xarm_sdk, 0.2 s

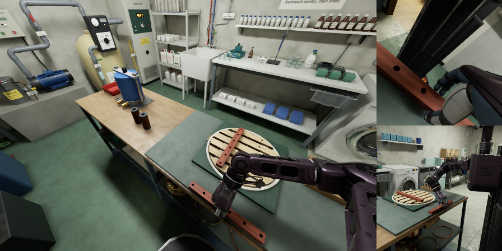R 283 -108 34, 0 0 -100, -86 52 0, 36, tips 13 15 105, 20 63 105, 5 64 106, -8 34 55, -18 32 50. Base. Head 6 43. Camera 133 6 581, 73 8 -68, 10 -99 0
arm.set_servo_cartesian([283.3, -108.0, 33.6, -179.9, 0.1, -121.0])
arm.set_gripper_position(384)
arm.move_thumb(13.0, 14.7, 104.6)
arm.move_index(20.3, 63.5, 105.4)
arm.move_middle(5.4, 63.9, 105.6)
arm.move_ring(-8.3, 33.6, 55.0)
arm.move_little(-17.9, 32.5, 49.9)
base.move(0.0, 0.0, 0.0)
head.move(5.8, 42.8)

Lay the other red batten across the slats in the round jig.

arm.set_servo_cartesian([283.7, -107.9, 33.3, -179.8, 0.0, -121.2])
arm.set_gripper_position(270)
arm.move_thumb(13.0, 19.7, 104.6)
arm.move_index(20.3, 57.5, 105.4)
arm.move_middle(5.4, 57.9, 105.6)
arm.move_ring(-8.2, 34.3, 54.2)
arm.move_little(-17.3, 32.6, 49.4)
base.move(0.0, 0.2, 0.0)
